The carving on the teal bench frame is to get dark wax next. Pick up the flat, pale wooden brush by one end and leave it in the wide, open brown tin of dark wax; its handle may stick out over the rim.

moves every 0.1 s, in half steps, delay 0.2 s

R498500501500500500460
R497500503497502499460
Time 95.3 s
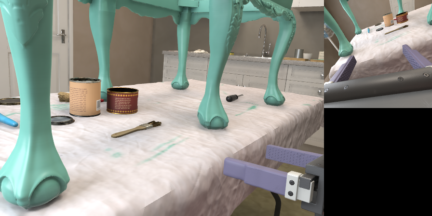C512 R530536339427507568568509573110e630535365

R493500509492502497460
R487500521485506496460
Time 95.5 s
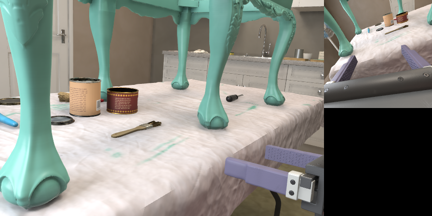C512 R530536339427507568568509572090e630535365

R482500529475510493469
R476500536470512491500
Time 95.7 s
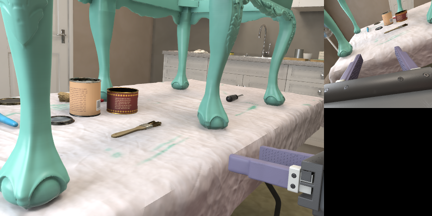C512 R529536341428512569570511571061e629535364

R473500542467514490500
R470500546467516490500
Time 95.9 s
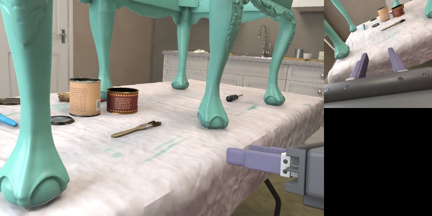C512 R526536345432522570573517566045e628533364

R468500547467518490500
R467500549467520490500
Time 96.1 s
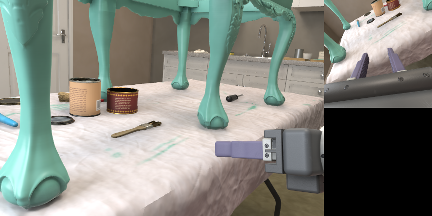C512 R523536349437533571578521559045e626532362

R464500553468522492500
R459500557471524493500
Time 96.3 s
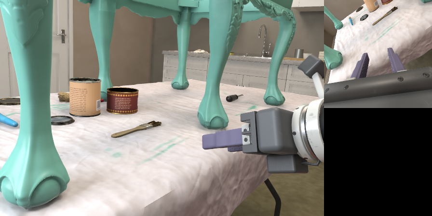C512 R520536354444543570582525551045e623529360

R456500560473526492500
R455500563475528493500
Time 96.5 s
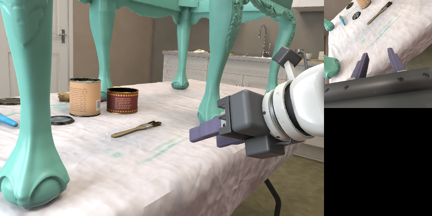C512 R516536360451553570587528540045e619526358

R453502564476528495500
R452502564477530497500
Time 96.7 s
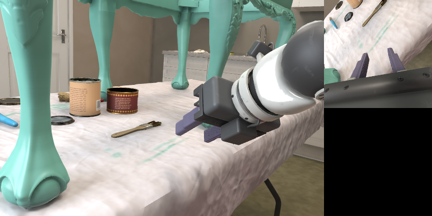C512 R511536367460561569592528529045e613523355

R451504567478530499500
R449506568481532502500
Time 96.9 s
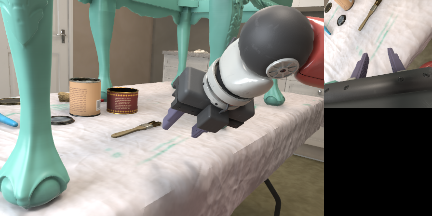C512 R506536373468567567594529516045e606519352

R451508567482532503500
R450510565482532503500
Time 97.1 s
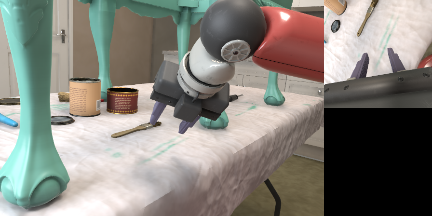C512 R500537380476572565595530503045e598517349

R451510563480532504500
R453512562481532506500
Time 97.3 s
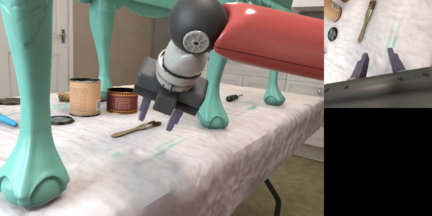C512 R496538385481575563595530493045e594515347

R454514559479532507500
R457516556479530507500
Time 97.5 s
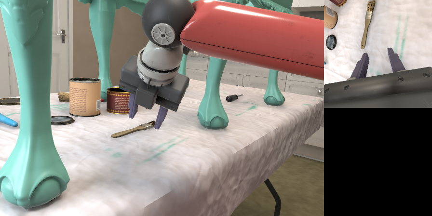C512 R490539393489581558592530476045e579513343

R458518553479530507500
R465516546479526507500
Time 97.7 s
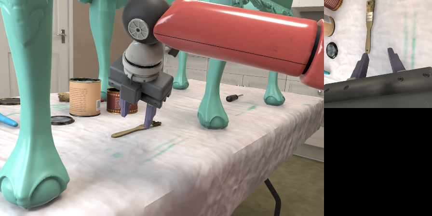C512 R485541399493585552588530463045e568513341

R470514537481522506500
R481510526486516504500
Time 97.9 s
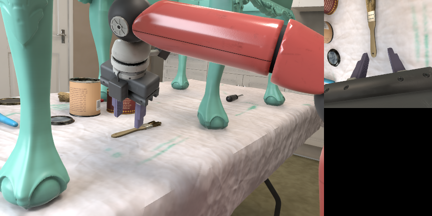C512 R480543404496589546583528452045e558515340

R489508516490512502500
hold
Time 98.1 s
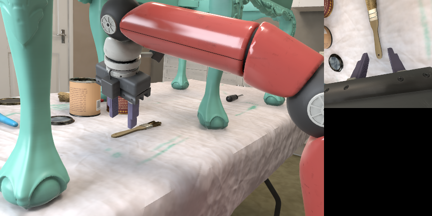C512 R478545407498591541579526445045e551516341

R501500502
hold
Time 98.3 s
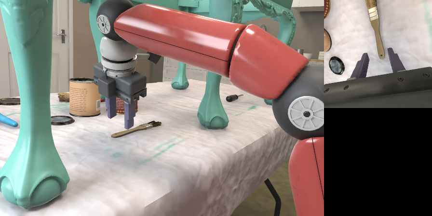C512 R477545408499592539578526442045e549517342

hold
hold
hold
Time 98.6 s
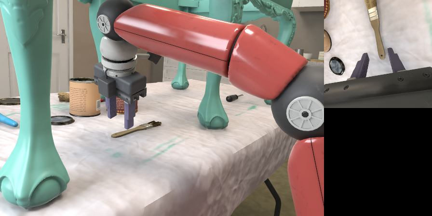C512 R477545408498592539578526443045e549517342

R503498501
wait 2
R503498501
R503500501496502495500
R503504503492502486500
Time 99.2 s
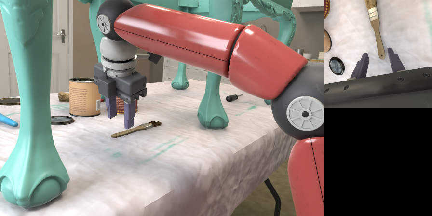C512 R477545408498592539578526443045e549517342

R502512504486502478500
R503518503484502474500
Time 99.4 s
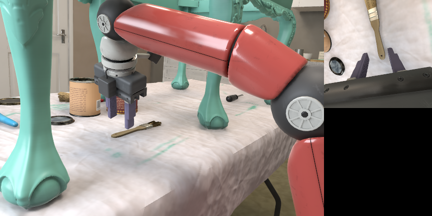C512 R478545408501593537578523442045e546518342

R503526503485500476500
R503530503490500482500
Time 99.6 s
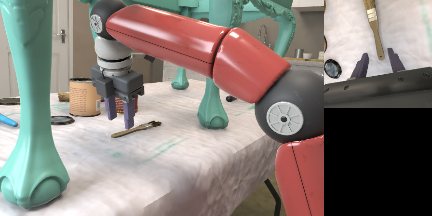C512 R478547408510594533579513440045e539521344

R503524503
R504514500498500496500
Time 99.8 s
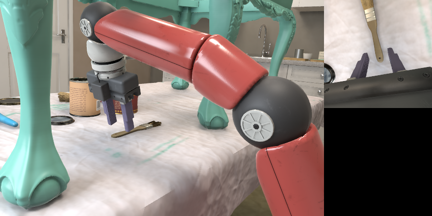C512 R478550409518594528580503440045e535523346

hold
hold
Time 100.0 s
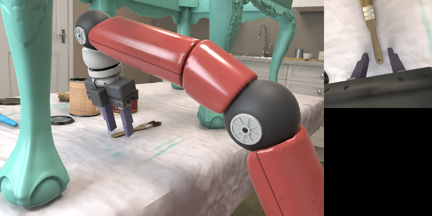C512 R478552409520594527580501440045e535523346

R500500500500500500490
R500500500500500500490
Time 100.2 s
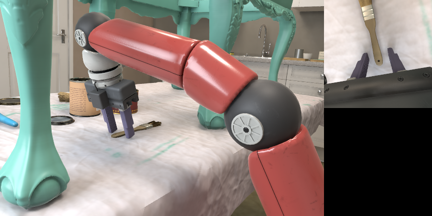C512 R478552409520594527580500440045e535523346

R500500500500500500490
R503500501500500500490
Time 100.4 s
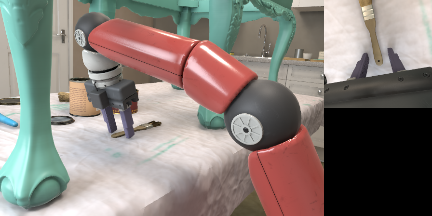C512 R478552409520594527580500440035e535523346

R503500501500500500490
R503500501500500500490
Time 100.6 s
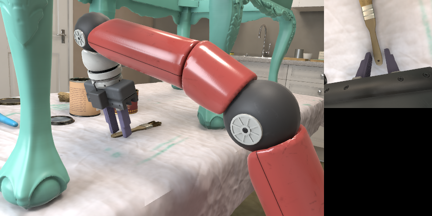C512 R478552409520594527580500440025e534523346

R502500499500500500490
R502500499500500500491
